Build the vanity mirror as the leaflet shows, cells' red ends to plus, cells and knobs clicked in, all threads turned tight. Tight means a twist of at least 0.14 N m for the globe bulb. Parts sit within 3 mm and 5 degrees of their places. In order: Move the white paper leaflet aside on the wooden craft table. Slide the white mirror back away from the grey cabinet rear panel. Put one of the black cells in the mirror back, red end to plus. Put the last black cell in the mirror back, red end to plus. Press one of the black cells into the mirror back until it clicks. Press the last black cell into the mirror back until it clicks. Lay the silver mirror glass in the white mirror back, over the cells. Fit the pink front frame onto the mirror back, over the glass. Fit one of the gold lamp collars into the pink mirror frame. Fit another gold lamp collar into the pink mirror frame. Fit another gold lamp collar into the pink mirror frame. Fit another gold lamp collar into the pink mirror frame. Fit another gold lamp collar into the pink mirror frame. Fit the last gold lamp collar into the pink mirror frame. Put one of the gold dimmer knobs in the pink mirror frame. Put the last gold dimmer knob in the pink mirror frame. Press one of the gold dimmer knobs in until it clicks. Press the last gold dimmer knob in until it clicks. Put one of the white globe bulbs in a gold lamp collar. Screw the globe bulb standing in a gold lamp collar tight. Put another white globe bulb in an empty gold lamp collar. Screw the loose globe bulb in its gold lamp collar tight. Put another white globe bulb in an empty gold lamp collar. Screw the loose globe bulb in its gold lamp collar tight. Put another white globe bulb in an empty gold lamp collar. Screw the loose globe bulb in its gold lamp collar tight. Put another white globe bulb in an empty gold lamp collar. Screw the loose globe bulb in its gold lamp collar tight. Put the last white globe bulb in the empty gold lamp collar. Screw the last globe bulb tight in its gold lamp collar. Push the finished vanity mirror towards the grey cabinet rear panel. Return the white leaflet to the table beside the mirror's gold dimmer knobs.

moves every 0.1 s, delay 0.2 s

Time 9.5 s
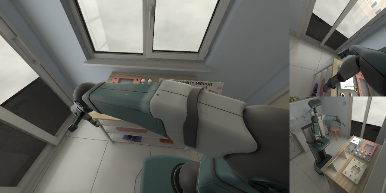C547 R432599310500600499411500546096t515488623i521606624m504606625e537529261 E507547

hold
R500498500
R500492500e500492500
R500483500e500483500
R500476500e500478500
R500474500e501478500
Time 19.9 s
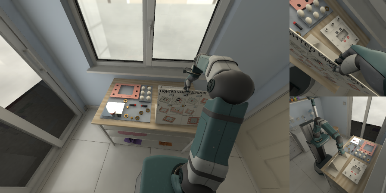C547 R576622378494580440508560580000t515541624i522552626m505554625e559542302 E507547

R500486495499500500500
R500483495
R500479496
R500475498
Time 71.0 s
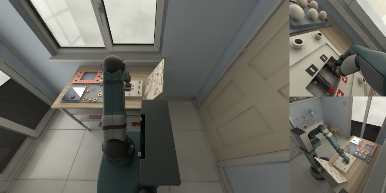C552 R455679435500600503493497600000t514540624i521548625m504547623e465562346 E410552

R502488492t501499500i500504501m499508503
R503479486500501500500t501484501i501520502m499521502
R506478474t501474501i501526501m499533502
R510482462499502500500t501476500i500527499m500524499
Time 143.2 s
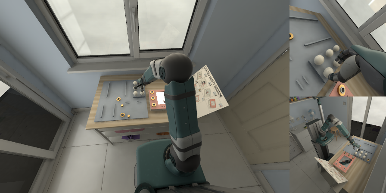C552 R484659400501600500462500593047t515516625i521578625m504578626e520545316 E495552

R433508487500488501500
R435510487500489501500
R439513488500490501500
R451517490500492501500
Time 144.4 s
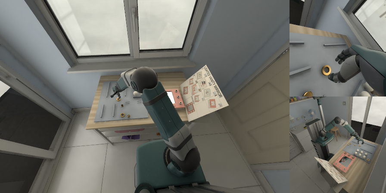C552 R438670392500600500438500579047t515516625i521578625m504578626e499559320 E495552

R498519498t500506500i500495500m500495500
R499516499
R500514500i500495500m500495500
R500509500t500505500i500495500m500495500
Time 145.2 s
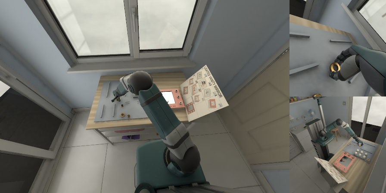C552 R436682390500600500437500578032t515523625i521570626m504570626e495566323 E495552

Rt500509498i500495499m500498499
Rt501512497i500493498m500496498
hold
R501497500i500492499m500495499
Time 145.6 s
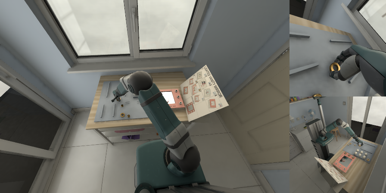C552 R436682390500600500437500578030t515524625i521569625m504570625e495566323 E495552

R501482499
R503466499
R512456499500501500500
R524458498500503500500
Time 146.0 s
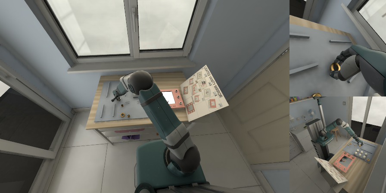C552 R437677390500600500437500578029t515525624i522568626m504569626e498561320 E495552

R543472495499506500500
R558487493499508500500
R566495493500510500500
R568497493500510500500
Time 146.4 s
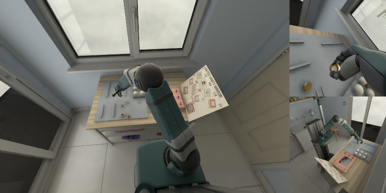C552 R450663389500600500442500582029t515525624i522568626m504569626e508548314 E495552

R569497493499511499500
R569497494499512499500
R569497494500513500500
R569497494500513499500
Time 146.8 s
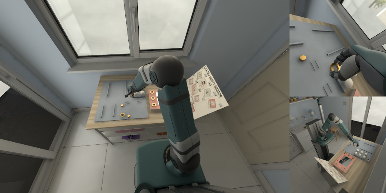C552 R478661385500600500456500590029t515525624i522568626m504569626e520541310 E495552

R570497494500514499500
R570498494500515499500
R571497493500516499500
R571497493499516499500
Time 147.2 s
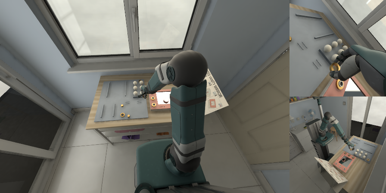C552 R505660383499600501475499597029t515525624i522568626m504569626e531536305 E495552

R571497494500516499500
R571497494500517499500
R571497493500517499500
R572497493500518499500
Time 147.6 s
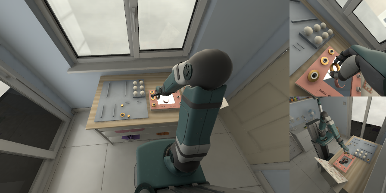C552 R533659380500600501498499600029t515525624i522568626m504569626e540533300 E495552

R572498493500518499500
R570500493500517499500
R562509493500515499500
R551519494500512499500
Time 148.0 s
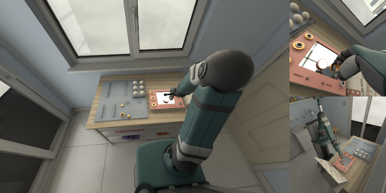C552 R561657377500600501523499597029t515525624i522568626m504569626e548533299 E495552

R537525496499508499500
R526526497500505499500
R514517498
R506506499500501500500
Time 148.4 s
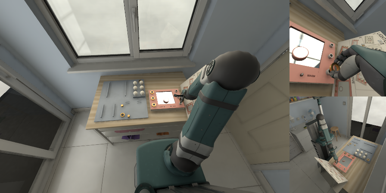C552 R579665375500600500537500593029t515525624i522568626m504569626e556538306 E495552

hold
R501500499
hold
hold
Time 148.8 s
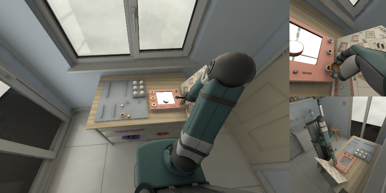C552 R582668375500600500539500592029t515525624i522568626m504569626e557538307 E495552

R495502501501500500500
R491505502502499500500
R491507502502499500500
R494507502501500501500i499493497m501495498
R497507501
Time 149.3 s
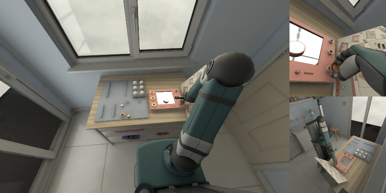C552 R580670375500600502538498592029t515525624i522568626m504569626e557539309 E495552

R498507500
R499509500
R500510500t500508498i499495499m500497499
R500507500t500503500i500498500m500499500
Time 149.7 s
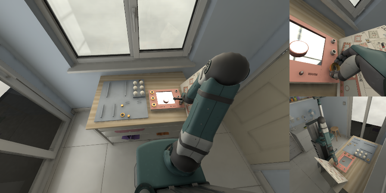C552 R578673375499600503538498592029t516524624i521567625m504568625e558541312 E495552

Rt500499500i500501500m500501500
Rt500497500i500503500m500503500
Rt500495500i500505500m500505500
Rt500495500i500507500m500506500
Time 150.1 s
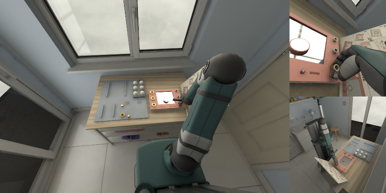C552 R578675375499600503538498592032t515522625i521569625m504570625e558542313 E495552

Rt500497500i500505500
hold
hold
hold
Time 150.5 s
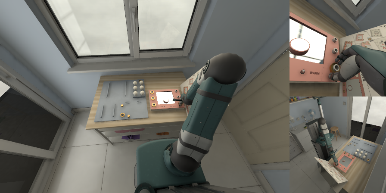C552 R578675375499600503538498592043t515518624i521575625m504576625e558542313 E495552

R495483499500499500500t500498500i500502500m500502500
R486468497500497500500
R465472493500492500500
R445486490500486500500
R433497488499483500500
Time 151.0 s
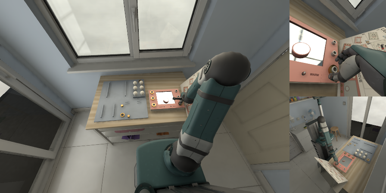C552 R574667375499600503535498593046t515517624i521577625m504578625e553536305 E495552

R430501487499482500500
R429502487500481500500
R428502488500480500500
R428502488499480501500
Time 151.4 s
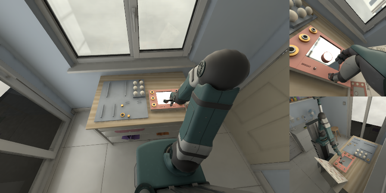C552 R548665369500600502512498599046t515516624i521577625m504578625e543533301 E495552

R429502487499480501500
R429502487500480501500
R428502487500480501500
R428502487499480500500
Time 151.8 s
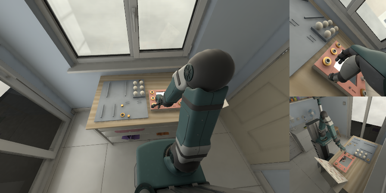C552 R520666364500600501483499599046t515516624i521577625m504578625e533533300 E495552

R427503486499480500500
R426502485500481501500
R426502484500481501500
R426503484500482500500
